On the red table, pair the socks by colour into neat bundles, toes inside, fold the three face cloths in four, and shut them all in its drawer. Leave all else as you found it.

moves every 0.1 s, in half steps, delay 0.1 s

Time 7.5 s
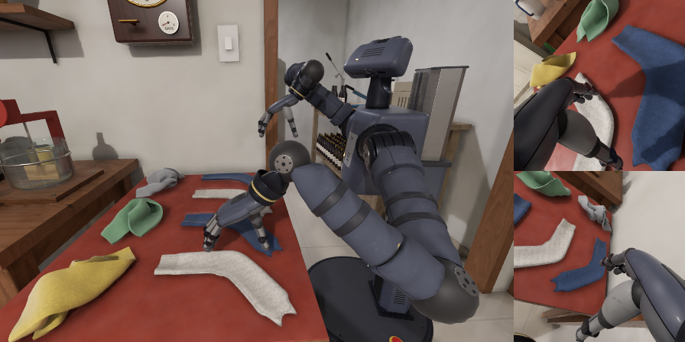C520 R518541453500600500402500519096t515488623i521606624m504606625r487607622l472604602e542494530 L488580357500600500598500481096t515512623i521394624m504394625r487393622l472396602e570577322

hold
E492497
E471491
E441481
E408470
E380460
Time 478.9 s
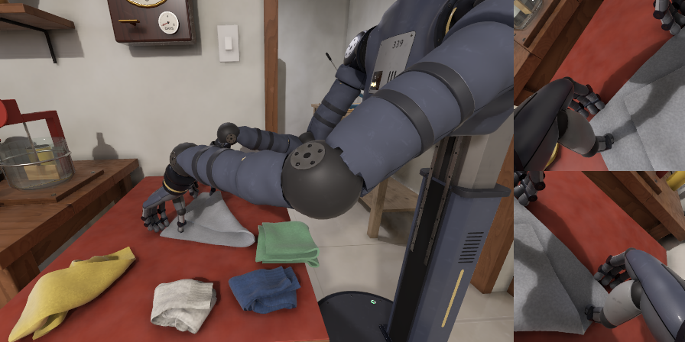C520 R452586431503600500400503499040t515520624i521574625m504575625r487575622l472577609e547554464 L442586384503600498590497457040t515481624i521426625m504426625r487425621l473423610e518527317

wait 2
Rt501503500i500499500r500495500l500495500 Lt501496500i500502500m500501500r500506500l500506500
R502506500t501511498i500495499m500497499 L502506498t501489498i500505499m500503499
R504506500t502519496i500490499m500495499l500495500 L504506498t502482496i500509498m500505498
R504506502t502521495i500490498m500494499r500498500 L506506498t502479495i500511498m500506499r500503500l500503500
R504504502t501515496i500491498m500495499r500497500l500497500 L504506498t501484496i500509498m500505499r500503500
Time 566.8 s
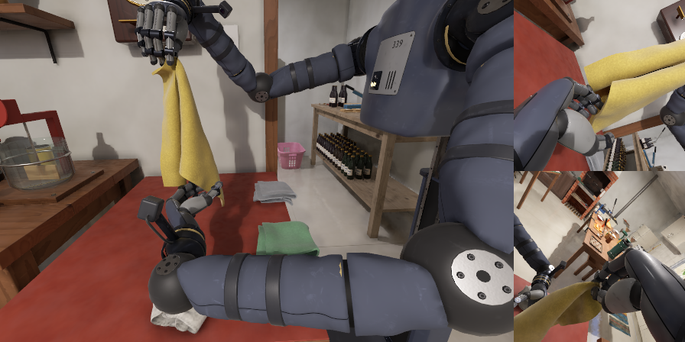C520 R459488374492592462502462407000t517547622i522560626m504550623r488550622l472552610e503502456 L473549366547478586585486450038t515480625i521427625m504426625r488426622l472424609e547543294

L502500502
hold
hold
L502498504t500497499i500501500r500503500l500503500
L502498506t500491498i500504499m500502499r500506500l500506500
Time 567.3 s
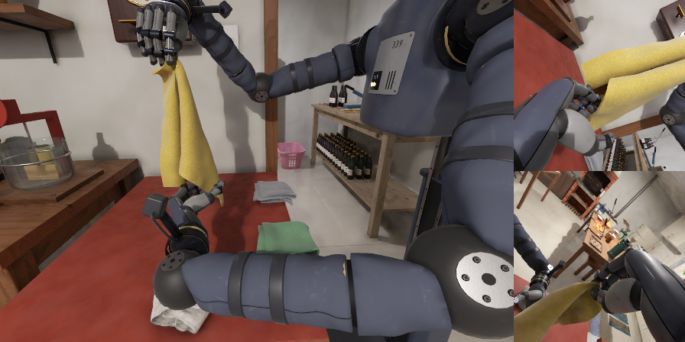C520 R459488374492592462502462407000t517547622i522560626m504550623r488550622l472552610e503502456 L473549367547478586585486450038t515479625i521427625m504426625r488427622l472424609e547543294

L502498506t500495500i500505500m500505500r500505500l500505500
L502498506r500504500l501505500
Lt500499501i500503501m500504501
L500500502t500499500i500501500m500501500r500504500l500504500
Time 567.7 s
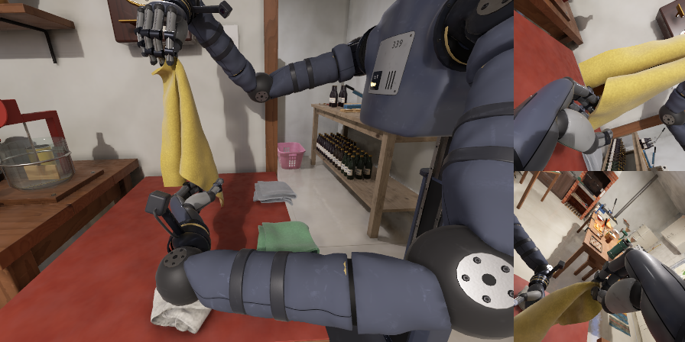C520 R459488374492592462502462407000t517547622i522560626m504550623r488550622l472552610e503502456 L474549368547478586585486450028t515474624i521432625m504431625r488432622l473431609e548543294

Lt500491498i500505499m500502499r500505500l500504500
Lt500495500i500506500m500505500r500505500l500505500
L498500500i500504500r500504500
Lt500499501i500503501r500502500
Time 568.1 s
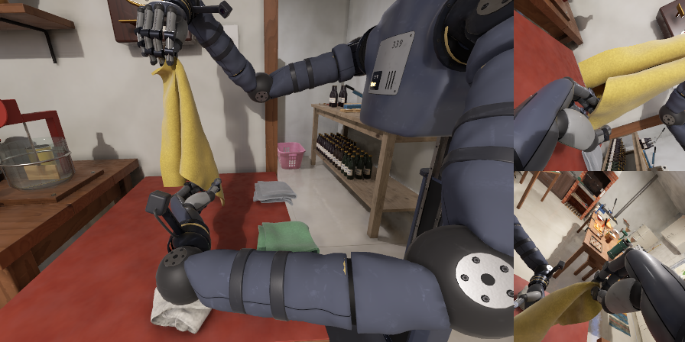C520 R459488374492592462502462407000t517547622i522560626m504550623r488550622l472552610e503502456 L474549368547478586585486450017t515468624i521437625m504436625r488438622l473436609e547543295

Lt500499500i500502500m500501500
Lt501490497i500506498m500503499
Lt500498499i500502499m500501499r500504500l500504500
Lt500493498i500504499m500503499r500505500l500505500
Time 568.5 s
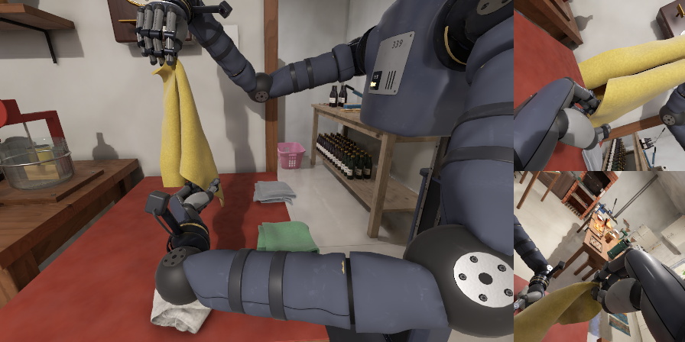C520 R459488374492592462502462407000t517547622i522560626m504550623r488550622l472552610e503502456 L473549368547478586585486450008t516462623i521442624m504438625r488439622l473437609e547543295

Lt499501501i500501501m500504500r500505500l500505500
Lt499501502i500502501m500503501
Lt499501502i500502501m500503501
Lt500501500i500501500m500499500r500503500l500503500
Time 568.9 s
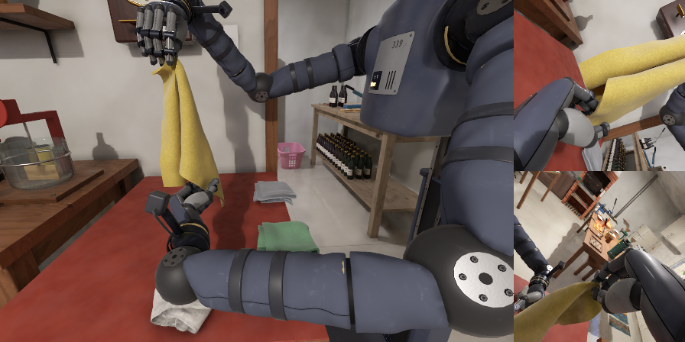C520 R459488374492592462502462407000t517547622i522560626m504550623r488550622l472552610e503502456 L473549368547478586585486450006t515464624i521443625m504441625r488444622l472442609e547543295

Lt501490497i500506498m500503499r500504500l500504500
Lt502483494i499510497m500506498r500505500l500504500
Lt502481493i499510496r500503500
Lt502482493i499511496m500505498
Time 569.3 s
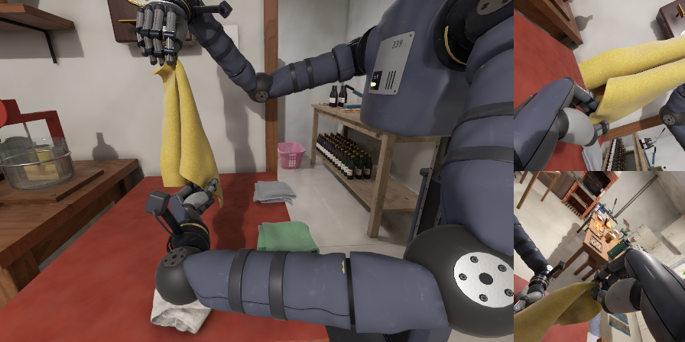C520 R459488374492592462502462407000t517547622i522560626m504550623r488550622l472552610e503502456 L474549368547478586585486450000t515459623i521445625m504445624r487449622l472446610e547543295

Lt502482492m500504498r500501500l500501500
hold
hold
Lt502483493
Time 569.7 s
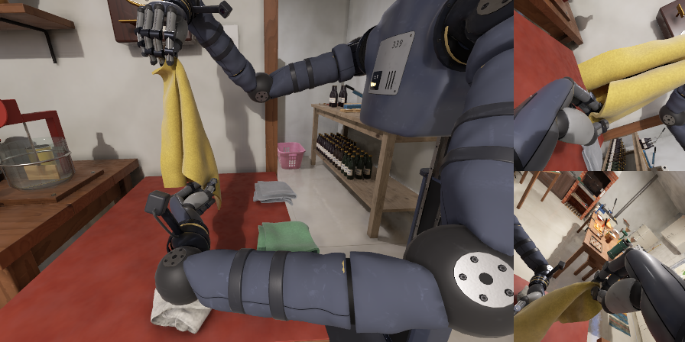C520 R459488374492592462502462407000t517547622i522560626m504550623r488550622l472552610e503502456 L474549368547478586585486450000t516458623i521445625m504445624r487450622l472447610e547543295

hold
hold
Ll500501500
hold
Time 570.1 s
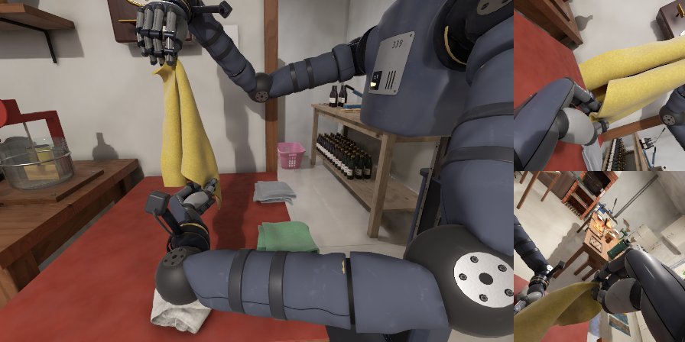C520 R459488374492592462502462407000t517547622i522560626m504550623r488550622l472552610e503502456 L474549368547478586585486450000t516458623i521445625m504445624r487450622l472448610e547543295

hold
Re502506492
Re503518474
Re506526458
Re507528450
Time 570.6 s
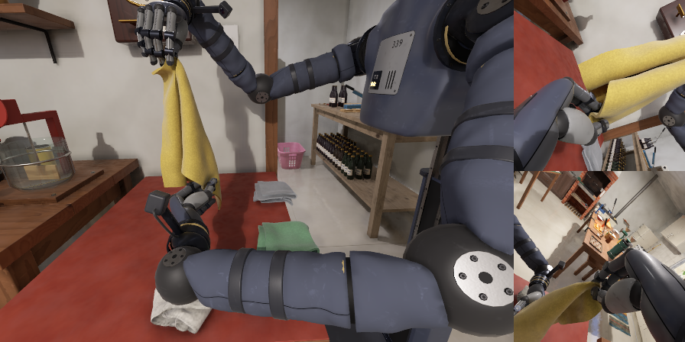C520 R459488374492592462502462407000t517547622i522560626m504550623r488550622l472552610e504506451 L474549368547478586585486450000t516458623i521445625m504445624r487450622l472448610e547543295

Re507522450
Re506516462
hold
hold
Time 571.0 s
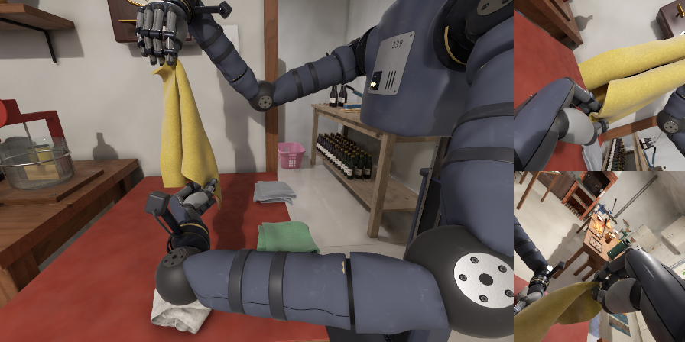C520 R459488374492592462502462407000t517547622i522560626m504550623r488550622l472552610e505509443 L474549368547478586585486450000t516458623i521445625m504445624r487450622l472448610e547543294

hold
hold
hold
R500500502500502500500 L500498496498500502500
R500502504500506500500e501502516 L499496490496500504500
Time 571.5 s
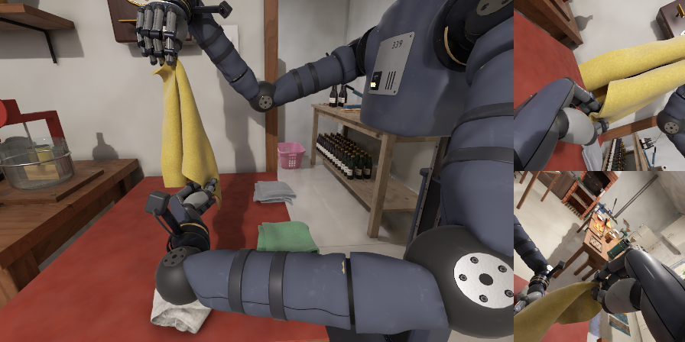C520 R459488374492592462502462407000t517547622i522560626m504550623r488550622l472552610e505509443 L474549368547478586585486450000t516458623i521445625m504445624r487450622l472448610e547543294

R500504508500510498500e501504526 L497492478490500509500
R503506514500514496500e504510530 L494490470485500513500
R503510516500518496500e504512536 L490488462481500517500
R501512518500520496500e505510546 L488486459479500519500
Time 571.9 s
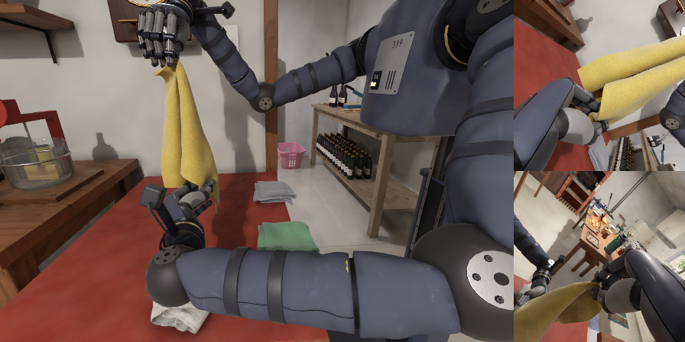C520 R459489376491592463493462408000t517547622i522560626m504550623r488550622l472552610e505511450 L473548363548489587586488451000t516458623i521445625m504445624r487450622l472448610e546539290

R499512518500522496500e507506550 L488484459477500521500
R499514520500522494500e509506550 L488484463477500521500
R501516520498522494500e510512540 L488484467477498521500
R501518522498522496500 L486484471477498521500
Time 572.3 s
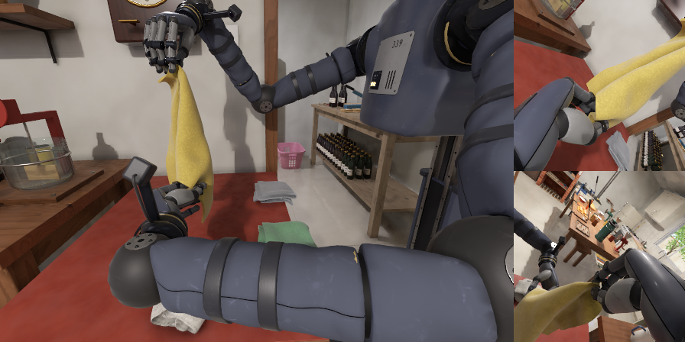C520 R459492380488593465477463410000t517547622i522560626m504550623r488550622l472552610e507513459 L470545355548511587588494452000t516458623i521445625m504445624r487450622l472448610e545533284

R501518520500522496500 L485482475477498521500
R501518520500522496500 L483482481477496521500
R499520522498522498500 L485484485477496521500
R499522524498522498500 L483484487479496521500e497472478
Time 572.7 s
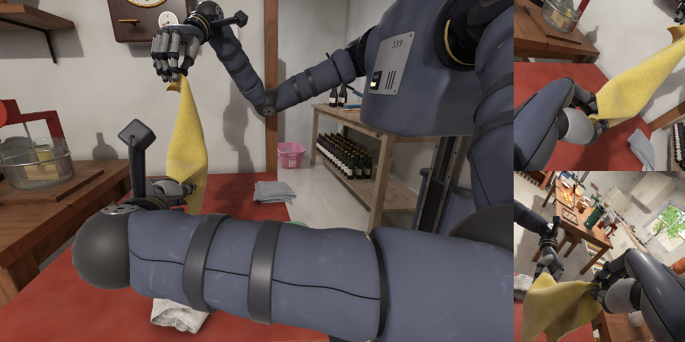C520 R459496384485593466462463415000t517547622i522560626m504550623r488550622l472552610e510517464 L466543350542533584589500455000t516458623i521445625m504445624r487450622l472448610e544528279

R497524526498522496500 L481484487479494521500e497472480
R495526524498522496500 L479482487479494521500
R493528524498522498500 L481482489477494523500
R493530526498522498500 L479482491477494523500
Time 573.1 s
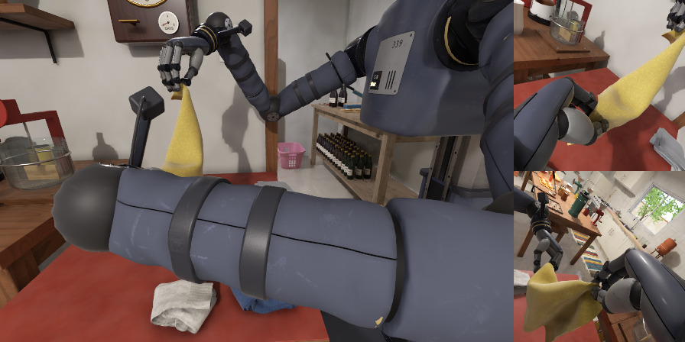C520 R458502390481593467448462424000t517547622i522560626m504550623r488550622l472552610e514523468 L461540347533551579590508458000t516458623i521445625m504445624r487450622l472448610e543522276

R493530526498522498500 L478482493479492521500
R493530524498524498500 L476480495479492521500
R493530522498524498500 L478482497479492521500
R493528522496524500500 L476482497477492521500
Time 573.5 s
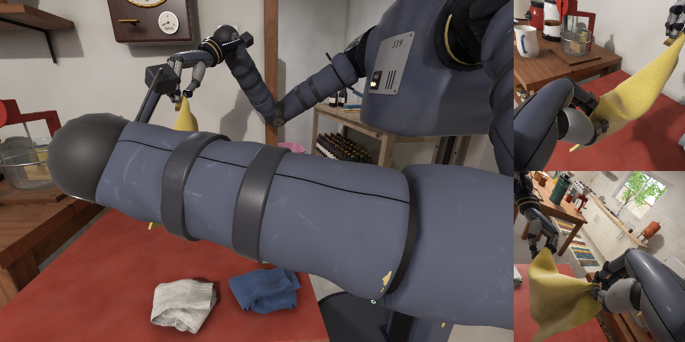C520 R456508395477592469435462435000t516547622i522560626m504550623r488550622l472552610e519528472 L456537345519568571591516461000t516458623i521445625m504445624r487450622l472448610e543518274

R493528522496526500500 L476482501477492521500
R493526522498526498500 L474482503479490521500
R495524520498526498500 L472484508479490521500
R493524518496528500500 L470482510477490521500
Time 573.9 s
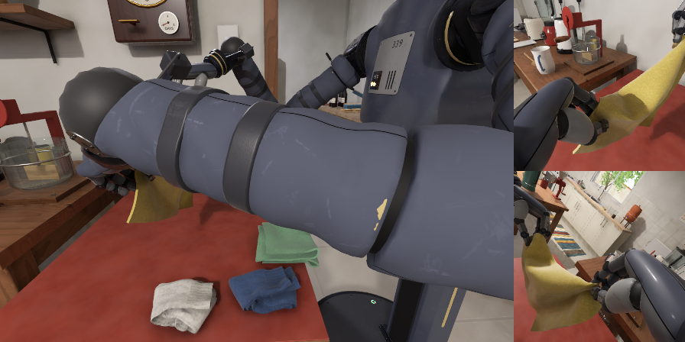C520 R454514400472592472423461449000t516547622i522560626m504550623r488550622l472552610e524533473 L450534345503580560590524463000t516458623i521444626m504445624r487450622l472448610e541515273

R493526516496528500500 L469482514477490521500i500513495
R493526516498528498500 L469480516479490521500
R493524518498530498500 L467480518479488521500
R493524516496530500500 L467482520479488519500i498512495
